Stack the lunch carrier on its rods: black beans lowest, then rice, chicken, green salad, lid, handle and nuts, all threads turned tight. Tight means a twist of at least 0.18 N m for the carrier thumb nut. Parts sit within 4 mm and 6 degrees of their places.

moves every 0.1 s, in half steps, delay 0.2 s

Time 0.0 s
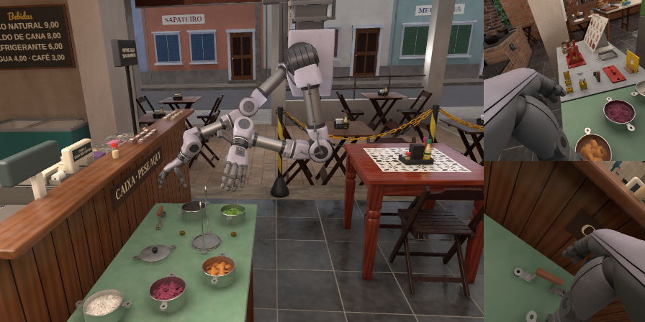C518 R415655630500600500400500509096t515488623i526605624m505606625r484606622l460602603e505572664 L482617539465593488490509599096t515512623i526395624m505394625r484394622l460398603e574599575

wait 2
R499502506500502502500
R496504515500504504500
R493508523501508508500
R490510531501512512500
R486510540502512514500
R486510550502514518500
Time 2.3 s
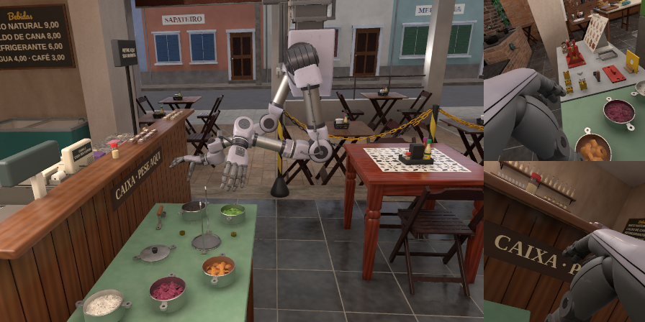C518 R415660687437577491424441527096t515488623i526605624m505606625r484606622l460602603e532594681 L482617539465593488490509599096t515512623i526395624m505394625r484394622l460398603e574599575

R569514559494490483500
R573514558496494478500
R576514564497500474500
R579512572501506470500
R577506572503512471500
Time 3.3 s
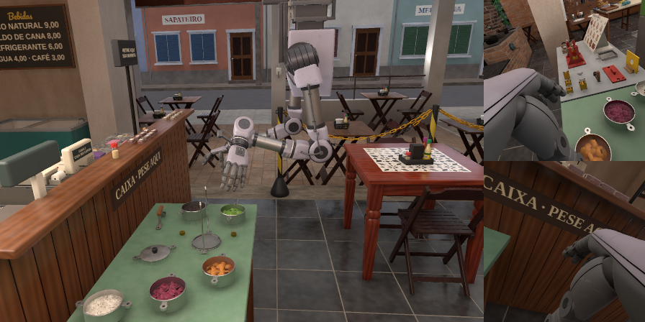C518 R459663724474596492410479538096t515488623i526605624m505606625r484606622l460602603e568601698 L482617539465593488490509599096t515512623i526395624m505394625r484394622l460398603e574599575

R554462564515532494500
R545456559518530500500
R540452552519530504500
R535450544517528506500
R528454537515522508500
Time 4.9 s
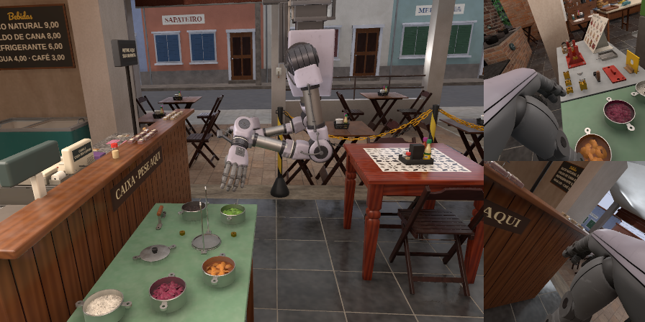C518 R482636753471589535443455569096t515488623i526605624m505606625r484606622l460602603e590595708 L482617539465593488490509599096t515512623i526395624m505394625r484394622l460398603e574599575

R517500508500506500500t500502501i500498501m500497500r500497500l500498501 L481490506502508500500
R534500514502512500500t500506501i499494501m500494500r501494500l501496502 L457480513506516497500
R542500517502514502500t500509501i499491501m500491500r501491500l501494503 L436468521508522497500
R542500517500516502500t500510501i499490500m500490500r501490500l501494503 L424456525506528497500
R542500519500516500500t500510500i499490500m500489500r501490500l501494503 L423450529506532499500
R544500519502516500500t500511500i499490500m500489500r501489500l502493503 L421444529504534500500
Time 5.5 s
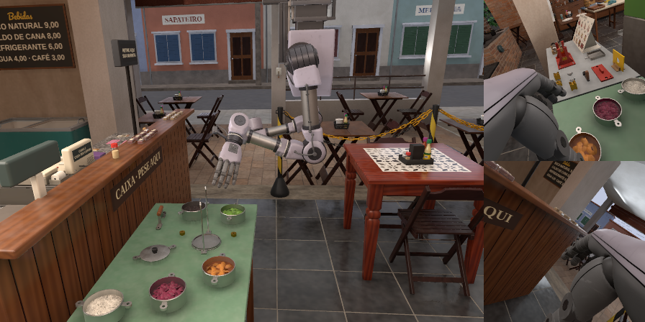C518 R488636755473589537448454572091t515494624i525599626m505600625r484600622l461598605e594594709 L474613542465594495501506600096t515512623i526395624m505394625r484394622l460398603e566601576

R544500519502516500500t500511500i499490500m500489500r501489500l502492502 L429442526502534500500
R544500519500516500500t500511500i499490500m500489500r501489500l502491501 L433440526500534502500
R544500517500516500500t500511500i499489500m500489500r501489500l502490500 L438438525498534504500
R546500517502516500500t500510500i499489500m500489500r501489500l502490500 L441432527498534504500
R542500517502516500500t500509500i499489500m500489500r501489500l502490500 L446432524496534504500
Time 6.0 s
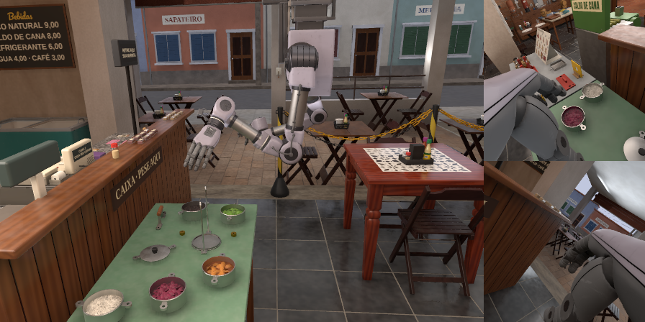C518 R500636760479589541460454579058t515510625i524583626m505583625r486583622l464586609e600590712 L453598551466594508532503595096t515512623i526395624m505394625r484394622l460398603e544601577

R542502519500516500500t500509500i499494500m500495500r500495500l502490500 L450432524494534505500
R544502519500516500500t500503500i500495500m500495500r500496500l501495500 L454430523493532505500
R544500519502516500500t500503500r500498500l501496500 L456426523491532507500
R542500517502516500500t500502499i500497499m500498499 L462428520489530509500
R544500517500516500500t500509498i500495499m500497499 L466428520489530509500
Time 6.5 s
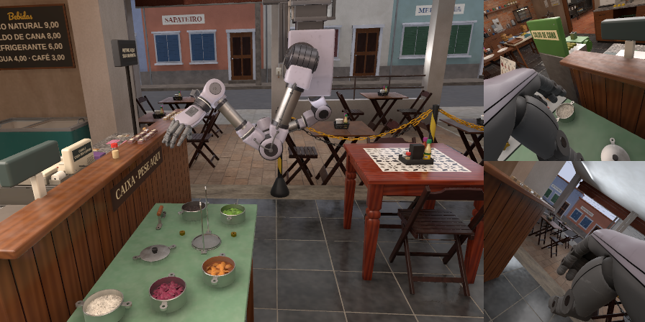C518 R514636766486588545474453584031t515523625i522569626m505569625r487570622l467571609e607585716 L437576559467593515563510577096t515512623i526395624m505394625r484394622l460398603e521594578

R544500519500516500500t499500500i500500499m500500501 L468424522489530509500
R542500519502516498500t500503500i500499500m500499500 L472424519487530510500
R544500519502518498500t500497501i500503501m500501501 L476424517485530510500
R546500519500518500500 L478422517483528510500
R542500519500516500500m500501500 L482426518483526512500
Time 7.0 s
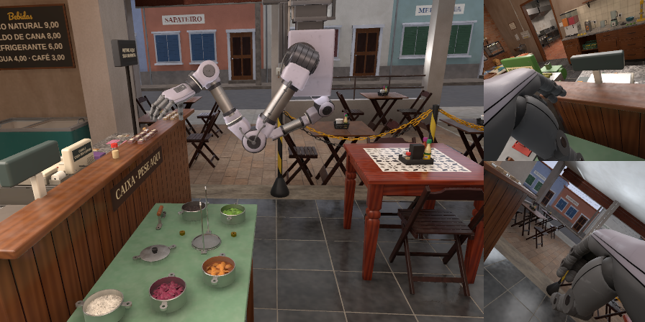C518 R527636771493588548487452587024t515528624i522566625m505567625r487568622l467569609e611581720 L429556565463592514581524554096t515512623i526395624m505394625r484394622l460398603e506586579

R542500519502516500500 L484424518483526512500
R544500517502516500500 L488424516481526512500
R542500517502516500500 L489426513481524512500
R538500518500514500500 L493428513481524512500
R532500514500512498500 L495426513480524514500
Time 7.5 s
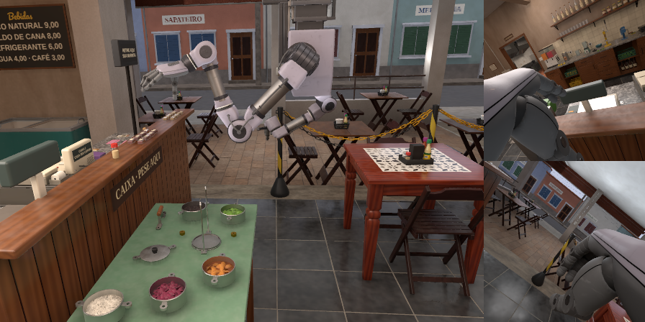C518 R538636775499587549500451587027t515526624i522568626m505568625r487568622l467569609e614577724 L424536569457590509587539529096t515512623i526395624m505394625r484394622l460398603e496577580

R519500508 L499426512480522514500
R506500503500502500500 L501428512480520514500
R500500500 L501442510483516512500
L501460508487512510500
L500478502
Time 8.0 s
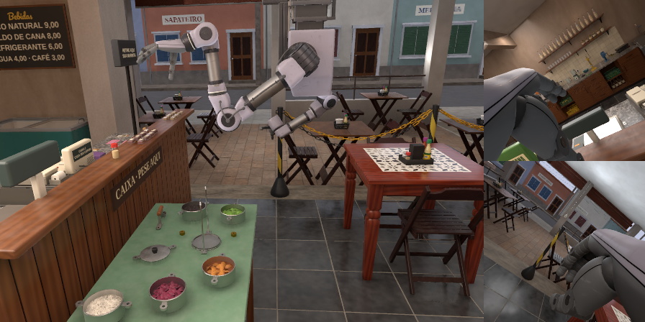C518 R545636779504587549507451587027t515526624i522568626m505568625r487568622l467569609e616573727 L423514572446584502584554499096t515512623i526395624m505394625r484394622l460398603e484564580

hold
L500500500
hold
hold
B500502505
B500504513
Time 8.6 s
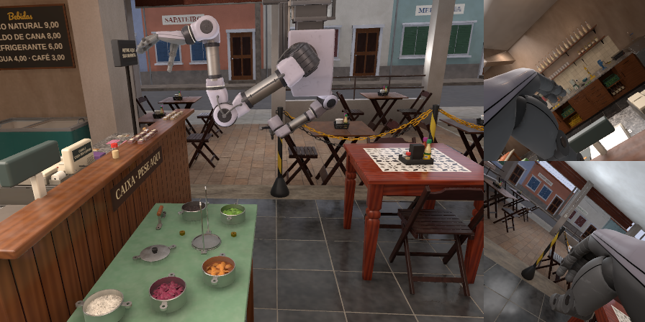C518 R545636778504587549507451587027t515526624i522568626m505568625r487568622l467569609e616574727 L423510573443582501582557494096t515512623i526395624m505394625r484394622l460398603e483562580

B500508523
B501511532
B501514540
B501516547
B501518555
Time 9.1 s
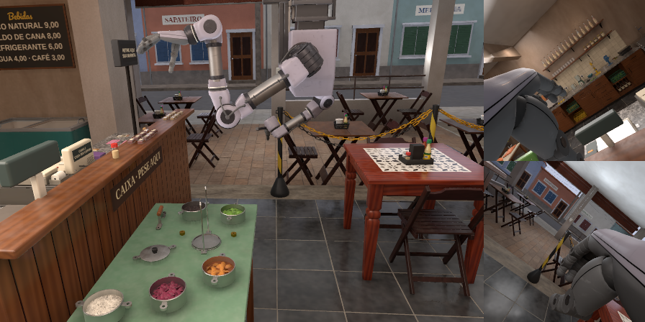C518 R535636773501587549501451587027t515526624i522568626m505568625r487568622l467569609e610574726 L427511560443582497582557499096t515512623i526395624m505394625r484394622l460398603e486562571

B501521562
B501523569
B500524572
B500525575
B501526577
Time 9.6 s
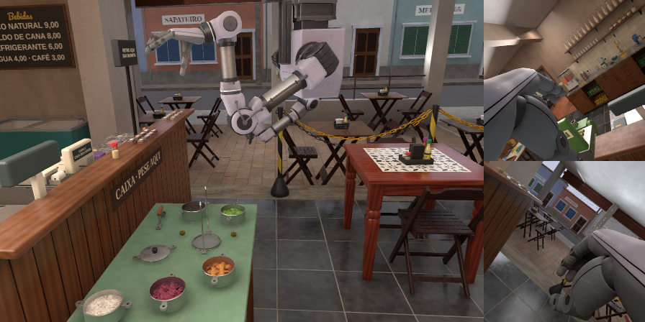C518 R501636748489587547480451585027t515526624i522568626m505568625r487568622l467569609e581574720 L448510515446582483580557520096t515512623i526395624m505394625r484394622l460398603e506562537

B501527579
B501527579
B501527579
B501526578
B500525575
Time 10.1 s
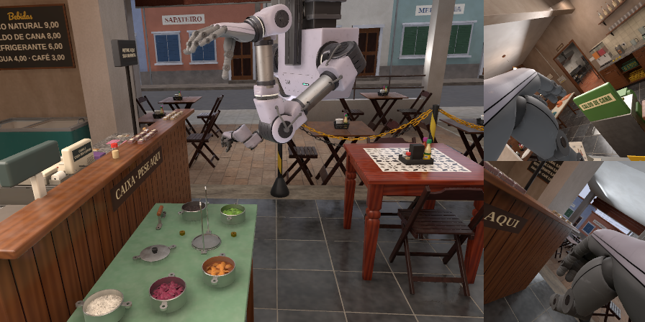C518 R471636712476587543458451576027t515526624i522568626m505568625r487568622l467569609e559574708 L483510473452582470572557540096t515512623i526395624m505394625r484394622l460398603e530562512

B500524572
B501522567
B501520559
B501518553
B501515545
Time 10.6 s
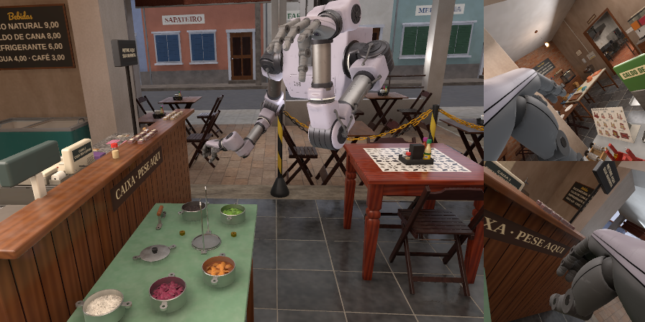C518 R452636668466587534438451562027t515526624i522568626m505568625r487568622l467569609e538574689 L530510442462582457558557559096t515512623i526395624m505394625r484394622l460398603e564563492

B501513539
B501510530
B501507520
B500503511
hold
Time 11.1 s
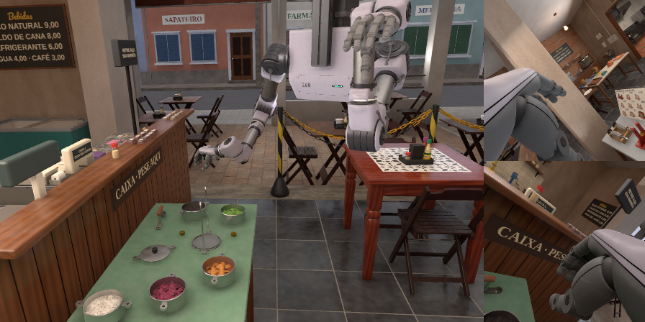C518 R447636638460587528428451550027t515526624i522568626m505568625r487568622l467569609e527574673 L563510429470582451547557568096t515512623i526395624m505394625r484394622l460398603e588562484

hold
hold
hold
hold
R500510500e500510500 L500510500e500510500
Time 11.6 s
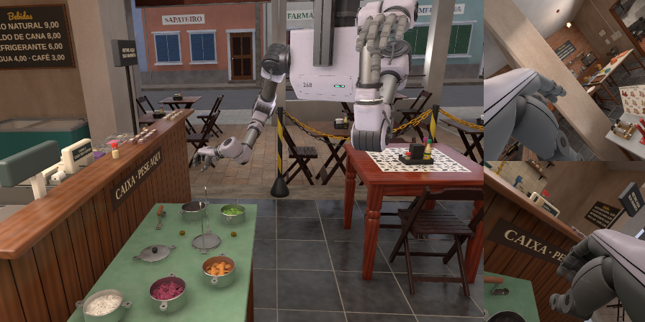C518 R446636637460587527428451549027t515526624i522568626m505568625r487568622l467569609e527574673 L565510429471582451546557568096t515512623i526395624m505394625r484394622l460398603e589562484

R500526500e500526500 L500526500e500526500
R500538500e500538500 L500538500e500538500
R500542500e500542500 L500542500e500542500
R500540500e498540502 L500540500e500540498
R500526500e498528502 L500526500e500526498
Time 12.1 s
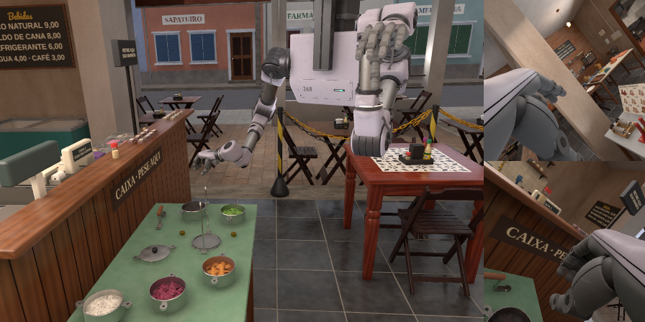C518 R446642637460587527428451549027t515526624i522568626m505568625r487568622l467569609e527581673 L565517429471582451546557568096t515512623i526395624m505394625r484394622l460398603e589570485

L500510500
hold
hold
hold
hold
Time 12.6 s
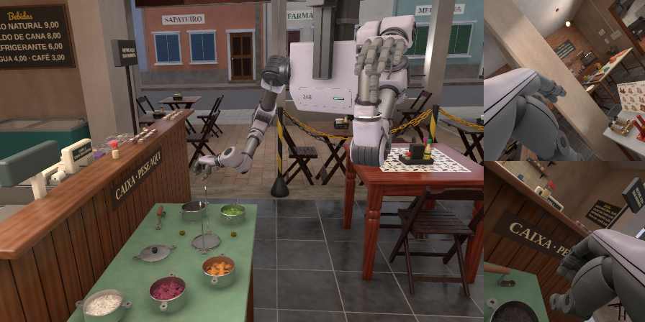C518 R446647637460587527428451549027t515526624i522568626m505568625r487568622l467569609e527585673 L565521429471582451546557568096t515512623i526395624m505394625r484394622l460398603e589573484

R498520504
R499540506500502500500
R501562506
R500580504
R500588502
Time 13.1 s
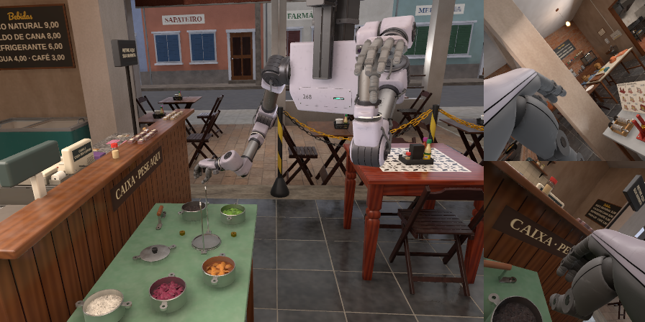C518 R446655638460587528428451550027t515526624i522568626m505568625r487568622l467569609e529589669 L565522429471582451546557568096t515512623i526395624m505394625r484394622l460398603e589573484

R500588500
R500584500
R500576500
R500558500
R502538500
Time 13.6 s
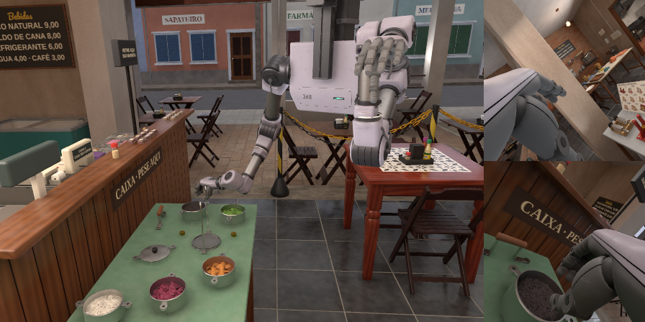C518 R446678638460587528428451550027t515526624i522568626m505568625r487568622l467569609e532600655 L565522429471582451546557568096t515512623i526395624m505394625r484394622l460398603e589573484

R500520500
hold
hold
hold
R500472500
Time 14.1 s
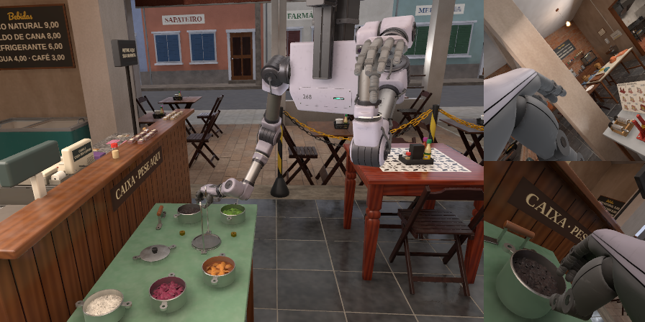C518 R446684638460587528428451550027t515526624i522568626m505568625r487568622l467569609e531602651 L565522429471582451546557568096t515512623i526395624m505394625r484394622l460398603e589573484

R500444500
R498420502
R498402500
R500394500
R500394500
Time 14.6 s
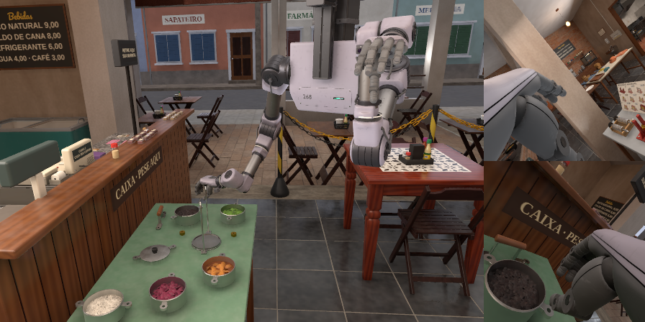C518 R446667638460587527428452550027t515526624i522568626m505568625r487568622l467569609e531595662 L565522429471582451546557568096t515512623i526395624m505394625r484394622l460398603e589573484

R497396492502496500500
R496396482502490500500
R498412466500480500500
R496436448500470500500
R497460436500464500500
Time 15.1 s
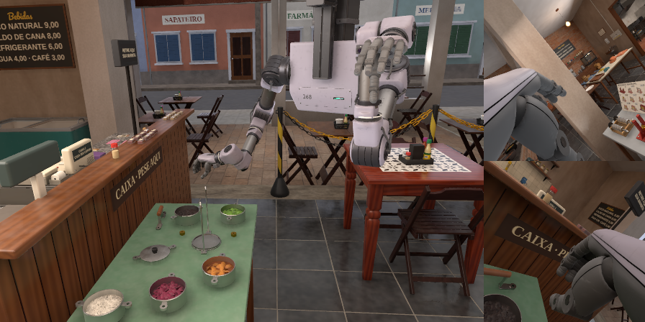C518 R446641635459588525425452546027t515526624i522568626m505568625r487568622l467569609e525582675 L565522429471582451546557568096t515512623i526395624m505394625r484394622l460398603e589573484

R495482436500464500500
R495492436500464500500
R495492436500464500500
R497492436498462500500
R495492436498462500500
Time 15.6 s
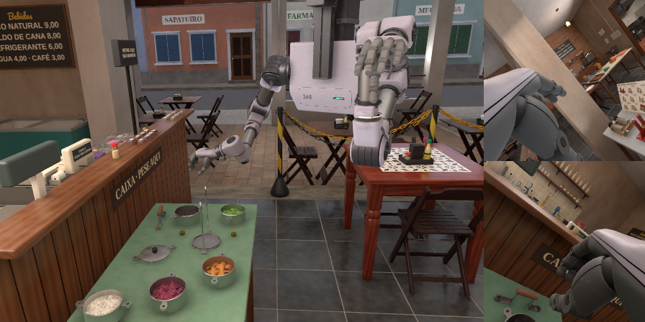C518 R444633615453588509414452515027t515526624i522568626m505568625r487568622l467569609e520577678 L565522429471582451546557568096t515512623i526395624m505394625r484394622l460398603e589573484

R495492436498462500500
R495492436498462500500
R495494438500462500500
R495494438500462500500
R495492436498464500500
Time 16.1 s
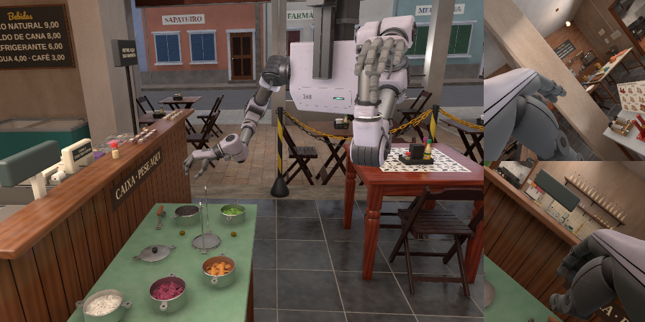C518 R442631597452588492414452484027t515526624i522568626m505568625r487568622l467569609e515575678 L565522429471582451546557568096t515512623i526395624m505394625r484394622l460398603e589573484

R492492434498464500500
R492492434500462498500
R493492436500462498500
R493490436500462500500
R495492436498462500500
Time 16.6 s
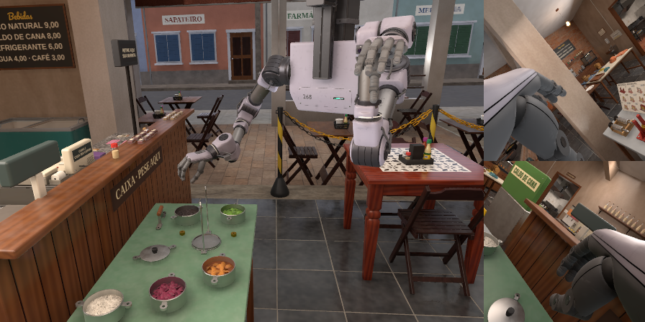C518 R441629579459588476425452455027t515526624i522568626m505568625r487568622l467569609e505574675 L565522429471582451546557568096t515512623i526395624m505394625r484394622l460398603e589573484

R494492434498462498500
R493494436500464498500
R493492438500466500500
R493492442500468500500
R494492444500468500500
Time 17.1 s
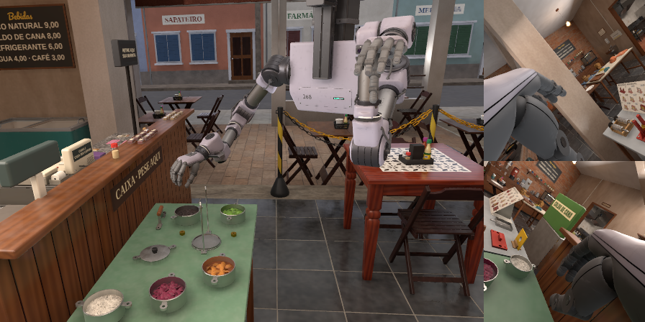C518 R439627561470588463445452432027t515526624i522568626m505568625r487568622l467569609e501581667 L565522429471582451546557568096t515512623i526395624m505394625r484394622l460398603e589573485

R493494442500468500500
R493496440500468500500
R495494438500464500500
R494492434502462500500
R492492434502462500500
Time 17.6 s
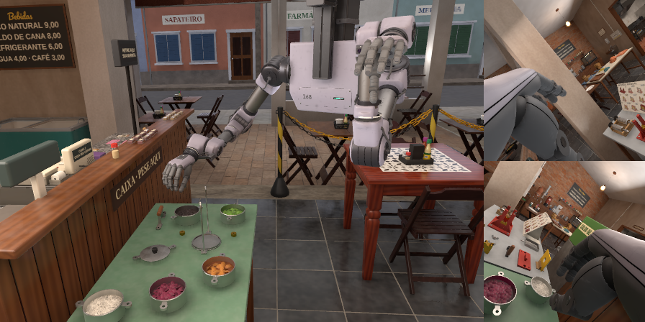C518 R437625546482588455465452420027t515526624i522568626m505568625r487568622l467569609e498588657 L565522429471582451546557568096t515512623i526395624m505394625r484394622l460398603e589573485

R492494434500462500500
R492492434500462500500
R492490434500462500500
R492492434500462500500
R493492442500466500500
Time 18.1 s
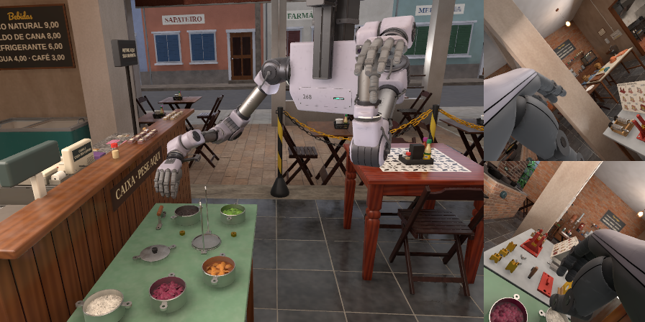C518 R436623526500588452499452412027t515526624i522568626m505568625r487568622l467569609e484592634 L565522429471582451546557568096t515512623i526395624m505394625r484394622l460398603e589573485

R497494456500476500500
R499496474500486500500
hold
hold
hold
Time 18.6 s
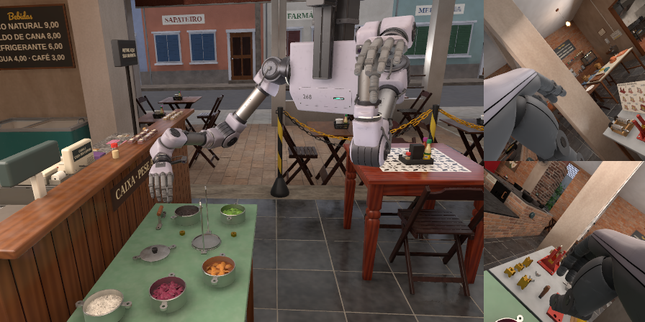C518 R435621515509587452516451414027t515526624i522568626m505568625r487568622l467569609e480592617 L565521429471582451546557568096t515512623i526395624m505394625r484394622l460398603e589573485

hold
B499499500
B495496500
B489492500
B482487500
B476483500
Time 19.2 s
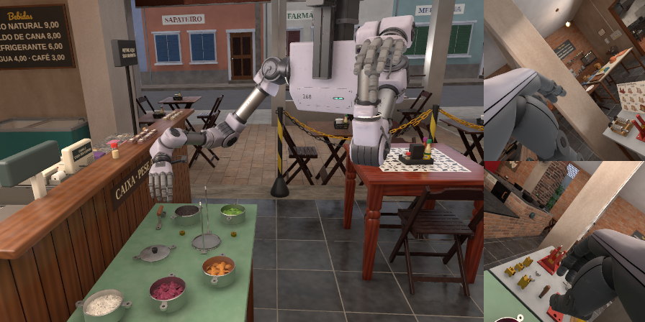C518 R435621517509587452516452414027t515526624i522568626m505568625r487568622l467569609e480593618 L565521430471582451546557568096t515512623i526395624m505394625r484394622l460398603e589573485

B471478500
B466475499
R498500500 B461471499
B457468500
B454465500
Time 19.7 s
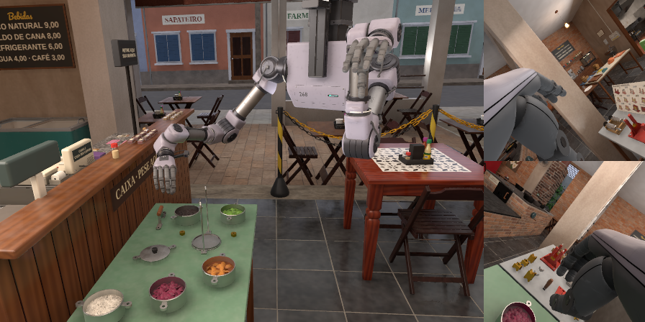C518 R434621537509588452516452414027t515526624i522568626m505568625r487568622l467569609e480593635 L564521449471582451546557568096t515512623i526395624m505394625r484394622l460398603e588573503

B450463500
B446460500
B446460499
B444458499
B443457500
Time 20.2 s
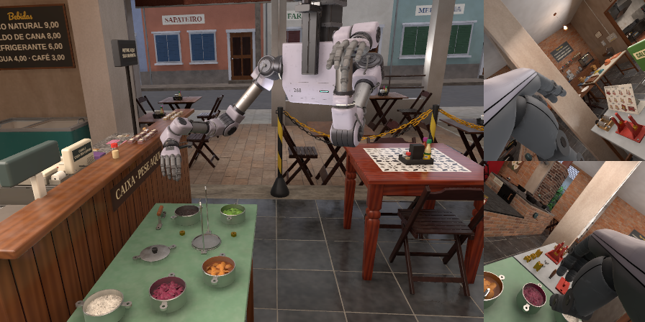C518 R433621574509588452516452414027t515526624i522568626m505568625r487568622l467569609e479593676 L563521487471582451546557568096t515512623i526395624m505394625r484394622l460398603e587573543

B444459500
B445460500
B445459500
B447460499
B450463499
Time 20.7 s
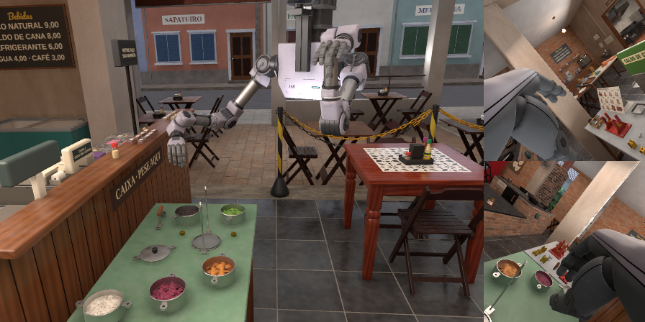C518 R432621609509587452516452414027t515526624i522568626m505568625r487568622l467569609e478593707 L562521522471582451546557568096t515512623i526395624m505394625r484394622l460398603e586573574

B455466500
B458469500
B461472500
B467476500
B473479500
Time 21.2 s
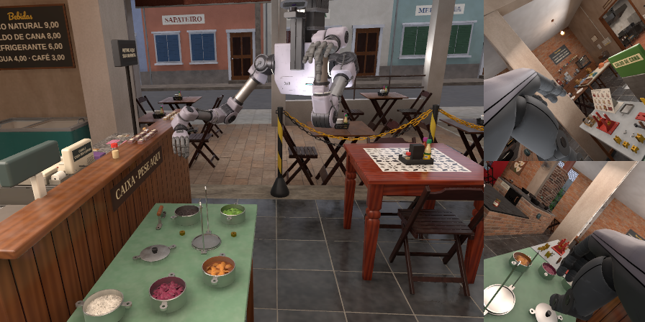C518 R431621642509588452516452414027t515526624i522568626m505568625r487568622l467569609e477593740 L561522555471582451546557568096t515512623i526395624m505394625r484394622l460398603e585573608

B478483500
B483487500
B490493500
B496497500
hold
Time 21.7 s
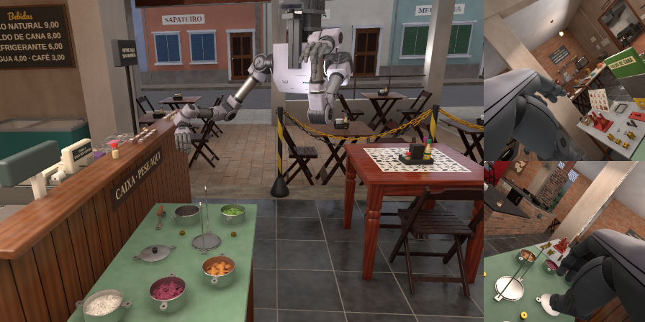C518 R431621659509588452516452414027t515526624i522568626m505568625r487568622l467569609e477593759 L560522571471582451546557568096t515512623i526395624m505394625r484394622l460398603e584573627

hold
hold
hold
hold
R500504500 L500504500
R500514500e500514500 L500514500e500514500
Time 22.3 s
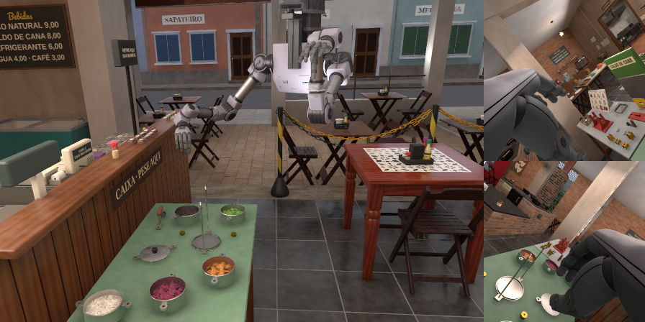C518 R431621659509588452516452414027t515526624i522568626m505568625r487568622l467569609e477593759 L560522571471582451546557568096t515512623i526395624m505394625r484394622l460398603e584573627

R500524500e500526500 L500524500e500524498
R500534500e500536500 L500534500e498534498
R500540500e500540500 L500540500e500540500
R500550500e502544500 L500550500e502550504
R500552500e502544498 L500552500e505550506
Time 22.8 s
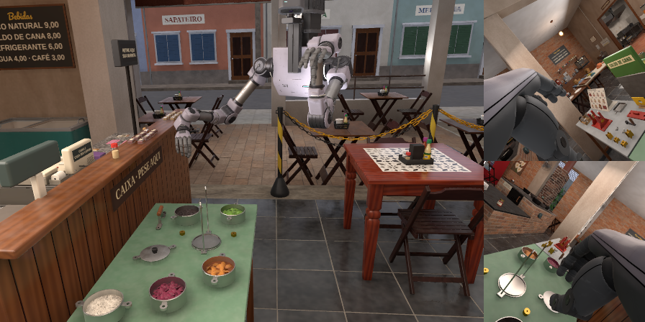C518 R431629659509588452516452414027t515526624i522568626m505568625r487568622l467569609e477600759 L560529571471582451546557568096t515512623i526395624m505394625r484394622l460398603e585581627

R500544500e502540500 L500544500e502544502
R500538500e500540500 L500540500e500540500
R500538500e500540500 L500538500e500540500
R500542500e500542500 L500542500e500542500
R500544500e500542500 L500544500e500542500
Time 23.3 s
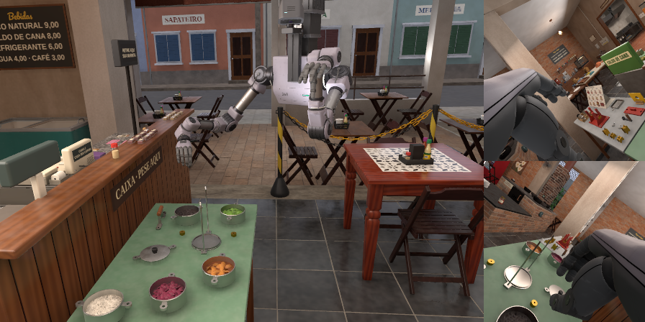C518 R431641659509588452516452414027t515526624i522568626m505568625r487568622l467569609e477611759 L560542571471582451546557568096t515512623i526395624m505394625r484394622l460398603e585593628

R500540500e500542500 L500540500e500540500
R500540500e500542500 L500540500e500540500
R500538500e500540502 L500536500e498538498
R500540500e500540500 L500538500e500538500
R500540500e500540500 L500542500e500540500
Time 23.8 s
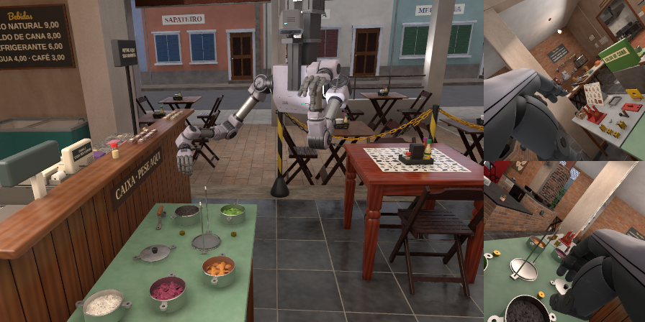C518 R431652659509588452516452414027t515526624i522568626m505568625r487568622l467569609e477621759 L560552571471582451546557568096t515512623i526395624m505394625r484394622l460398603e585603628

R500542500e500542500 L500542500e500542500
R500540500e500542500 L500540500e500540498
R500540500e500540500 L500540500e500540500
R500540500e500540500 L500542500e500542500
R500540500e500540500 L500540500e500540500
